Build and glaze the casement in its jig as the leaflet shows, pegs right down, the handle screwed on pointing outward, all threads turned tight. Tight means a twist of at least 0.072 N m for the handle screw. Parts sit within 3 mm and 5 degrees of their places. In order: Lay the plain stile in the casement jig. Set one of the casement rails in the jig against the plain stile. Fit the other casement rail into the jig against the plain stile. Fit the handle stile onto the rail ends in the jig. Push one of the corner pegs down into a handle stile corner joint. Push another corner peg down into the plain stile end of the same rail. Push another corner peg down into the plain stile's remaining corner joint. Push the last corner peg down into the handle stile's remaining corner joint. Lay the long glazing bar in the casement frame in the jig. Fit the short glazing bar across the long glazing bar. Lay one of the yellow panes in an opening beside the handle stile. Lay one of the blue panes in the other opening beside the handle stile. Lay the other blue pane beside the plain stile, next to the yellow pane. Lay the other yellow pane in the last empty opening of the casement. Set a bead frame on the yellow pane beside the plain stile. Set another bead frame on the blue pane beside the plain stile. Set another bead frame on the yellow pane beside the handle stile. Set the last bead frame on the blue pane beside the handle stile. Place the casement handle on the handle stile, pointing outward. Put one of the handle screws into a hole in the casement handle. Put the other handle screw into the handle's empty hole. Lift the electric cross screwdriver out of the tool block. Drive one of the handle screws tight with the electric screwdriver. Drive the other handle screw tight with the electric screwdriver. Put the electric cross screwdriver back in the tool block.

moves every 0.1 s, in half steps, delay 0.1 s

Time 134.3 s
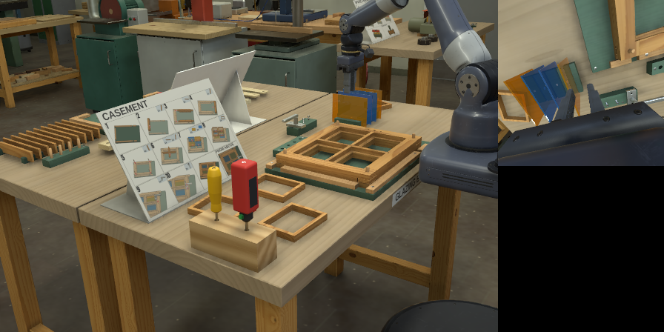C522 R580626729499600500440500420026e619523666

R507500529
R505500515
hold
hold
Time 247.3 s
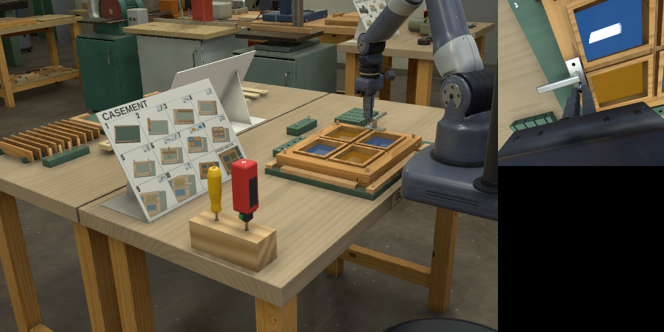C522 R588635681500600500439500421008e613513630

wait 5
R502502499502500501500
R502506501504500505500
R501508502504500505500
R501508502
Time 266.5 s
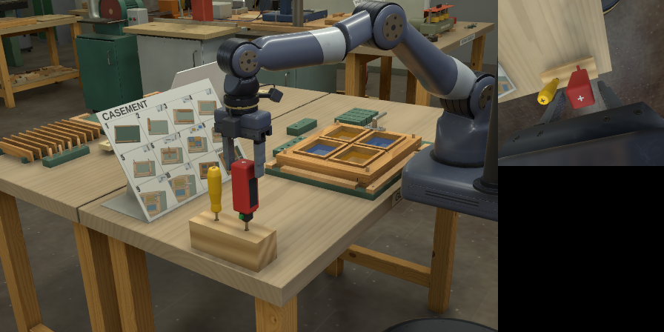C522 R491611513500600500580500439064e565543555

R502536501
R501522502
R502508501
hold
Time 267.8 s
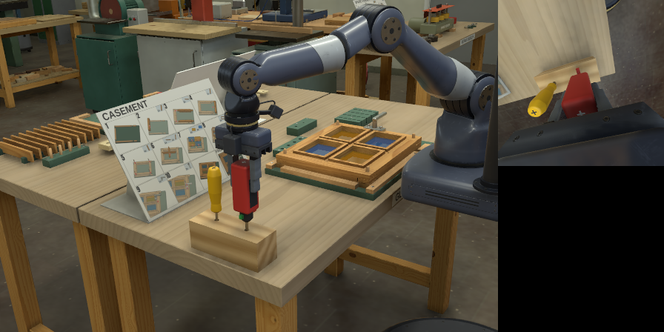C522 R491619513500600500580500439042e565545554

hold
hold
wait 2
R502478499
R502458499
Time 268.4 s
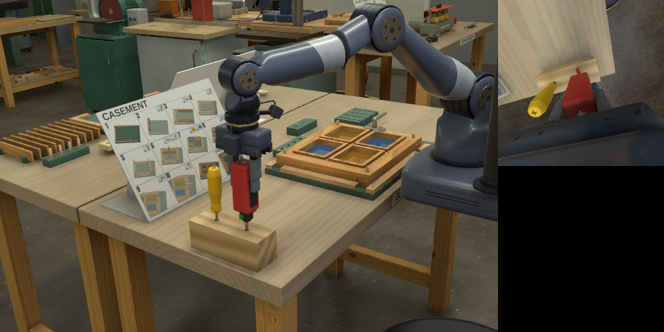C522 R491618513500600500580500439042e565544554

R502444501
R502442501
R502442501500500500500
R503444503
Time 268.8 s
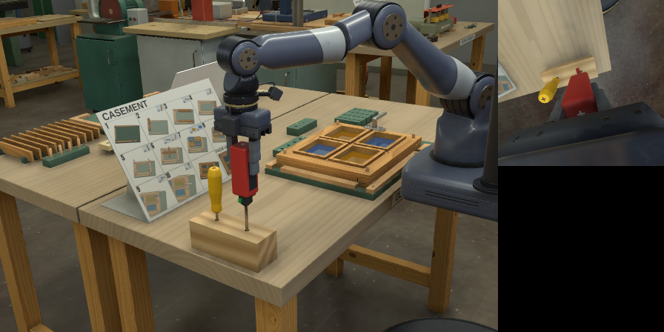C522 R491607513500600499580500439042e566543555

R508458514
R517472530
R533484557
R550488583
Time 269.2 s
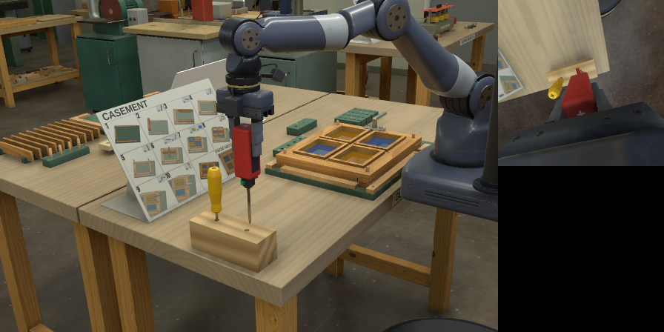C522 R493600517500600499580500439042e568539557

R562490598
R570492602
R579494598
R589496590
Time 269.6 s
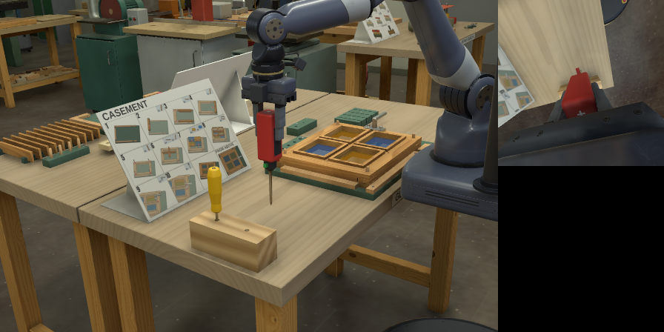C522 R507599538500600499580500439042e581521569

R594496585
R595496581
R598496579
R598496579
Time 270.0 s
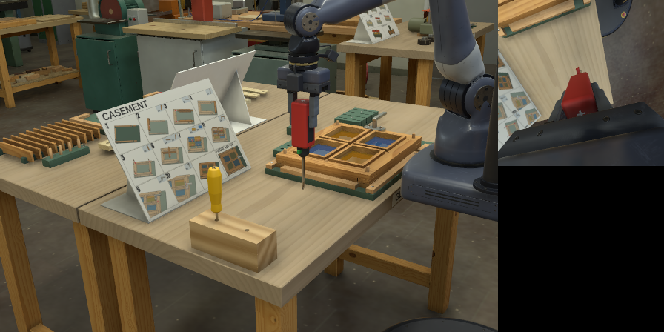C522 R527599556500600499580500440042e600508581

R599496581
R597496582
R592496586
R583496590
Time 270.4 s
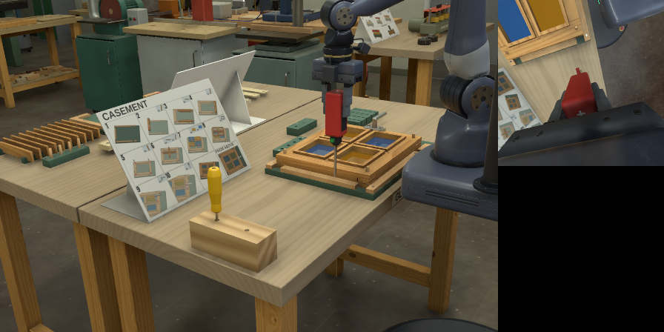C522 R549598574500600499580500440042e621502589

R565496602
R550498614
R535498619
R523496620
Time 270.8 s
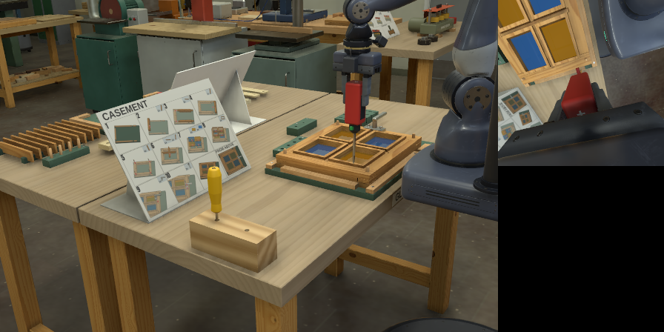C522 R562598596500600498580499440042e637502591

R520496625
R521498627
R520498625
R521496627
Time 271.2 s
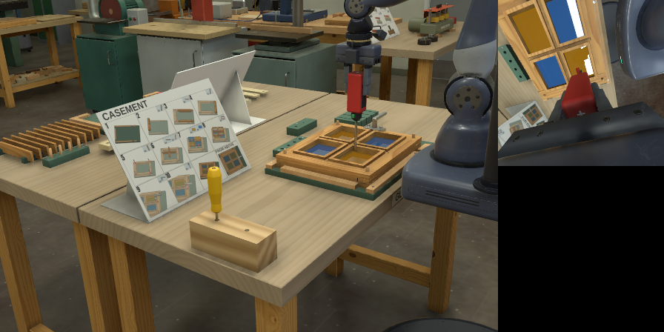C522 R568599623500600498580499440042e636502590

R521496629
R522498625
R528498623
R538496620
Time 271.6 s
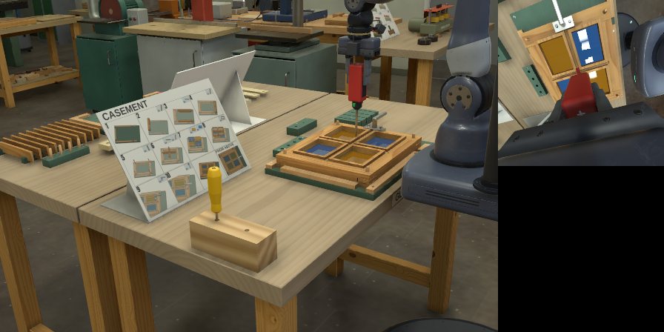C522 R573599649500600498580499440042e628502596

R546496614
R550498606
R545498589
R537496570
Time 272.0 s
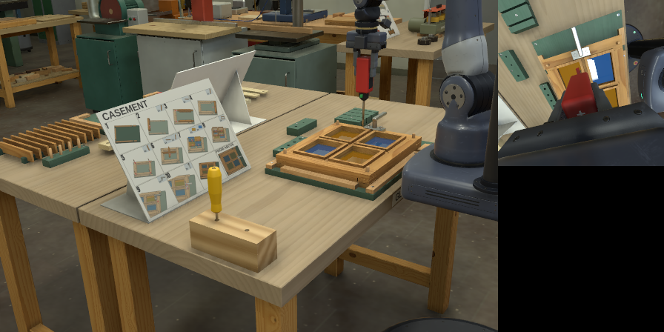C522 R583599672500600498580499439042e623503606

R527496548
R517498530
R509498516502500499500
hold
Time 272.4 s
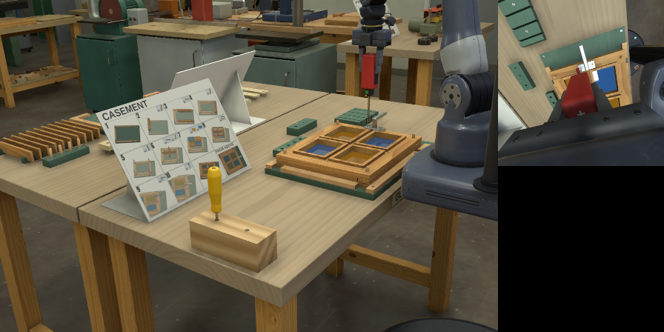C522 R588599681500600499580499440042e622505612

hold
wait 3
R497498497
hold
hold
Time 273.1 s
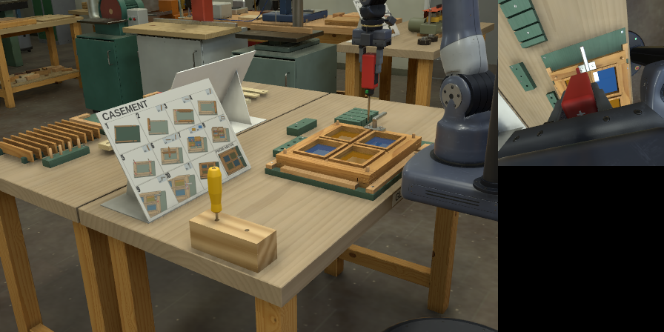C522 R588599682500600499580499440042e622505613

hold
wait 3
R504502499
R506508498
R505512496
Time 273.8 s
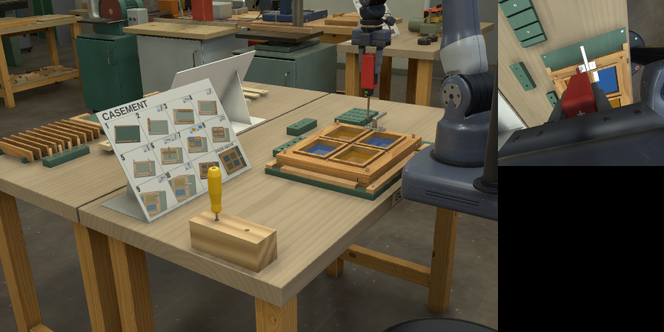C522 R588599682500600499580499440042e622505613

R501510498
R502506499
R500502500
R500502500
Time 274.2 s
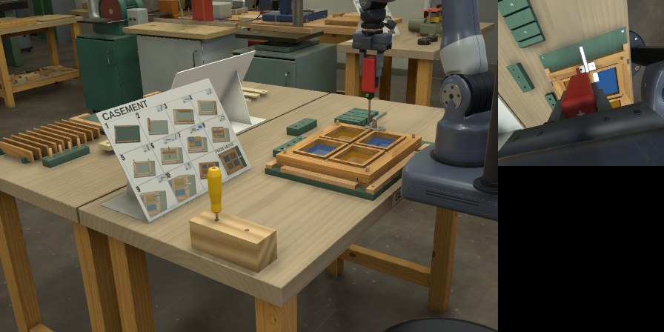C522 R588601681500600499580499440042e622505613

hold
hold
R502506499
R502510499
hold
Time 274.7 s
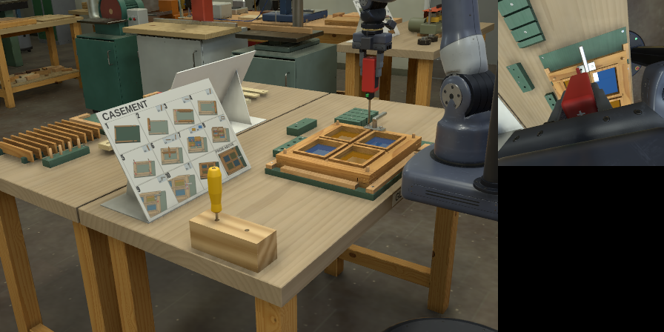C522 R588601681500600499580499440042e622505613

R500510500
hold
hold
hold
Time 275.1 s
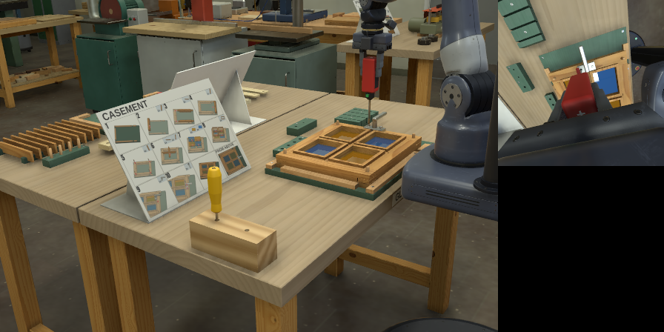C522 R588601681500600499580499440042e622505613

R500510500
hold
hold
hold
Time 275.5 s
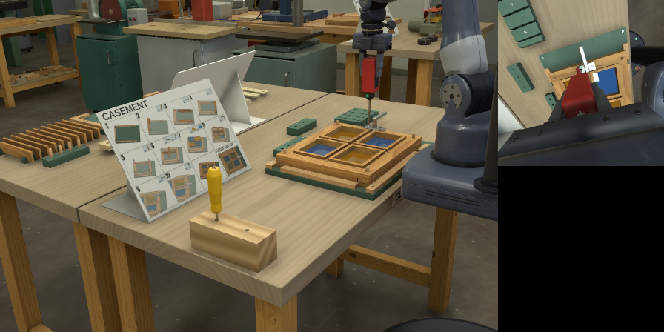C522 R588602681500600499580499440042e622505614

R500510500
hold
hold
hold
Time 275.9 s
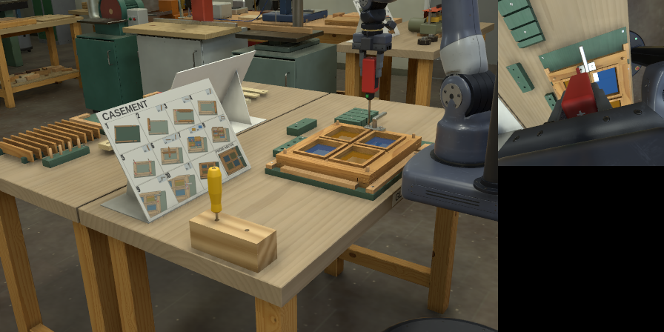C522 R588602681500600499580499440042e622505614

hold
hold
hold
hold
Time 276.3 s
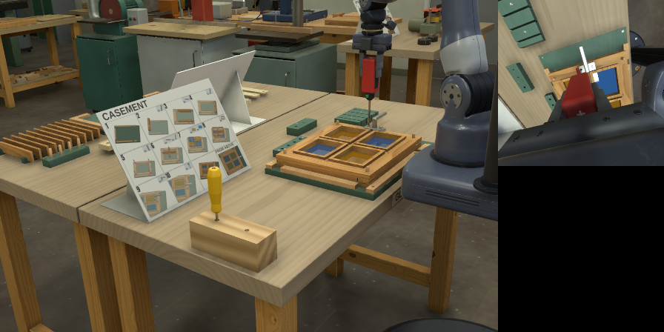C522 R588602681500600499580499440042e622505614

R500510500
hold
hold
hold
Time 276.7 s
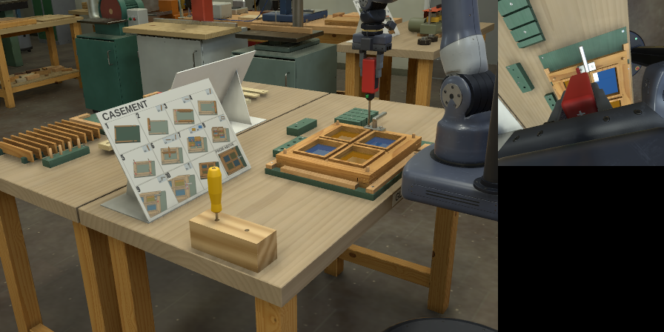C522 R588602681500600499580499440042e622505614

hold
hold
hold
hold
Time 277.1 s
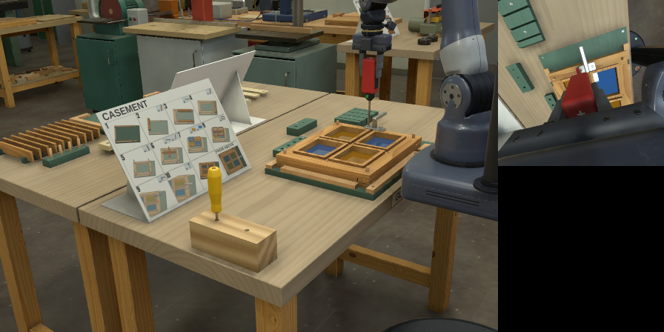C522 R588602681500600499580499440042e622505614

hold
hold
R502508499
hold
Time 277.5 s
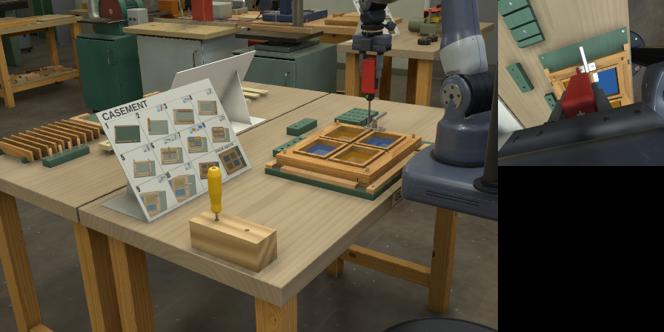C522 R588602681501600499580499440042e622505614

hold
R500508500
hold
hold
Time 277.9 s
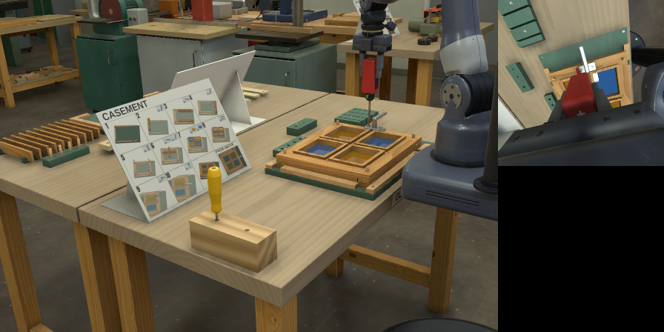C522 R588602681500600499580499440042e622505614

hold
hold
hold
hold
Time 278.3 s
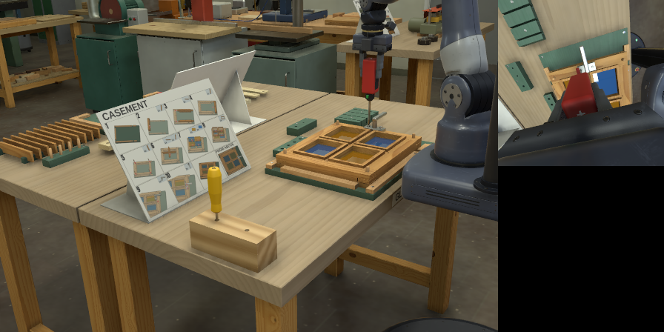C522 R589602681500600499581499441042e622505614

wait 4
R500504500500502500500
R500498500500500500500
R500498500500492500500
R502498499501486502500
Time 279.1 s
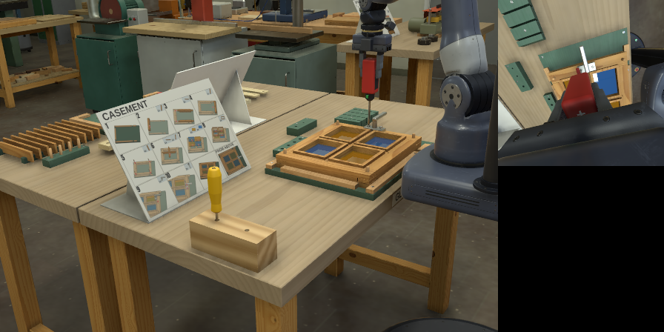C522 R588602681501600499581499442042e622505614

hold
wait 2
R500496500
R500492500
R500488500
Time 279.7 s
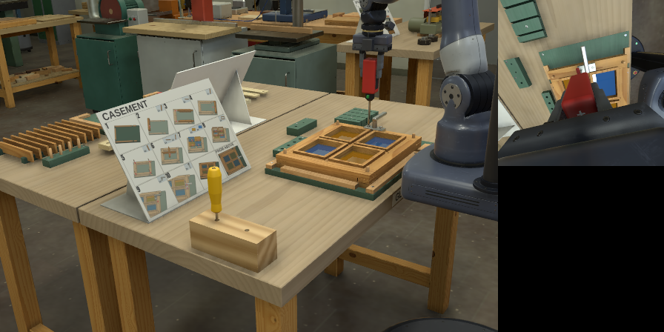C522 R589602681500600499584500446042e622505614

R500486500
hold
R502494499
hold
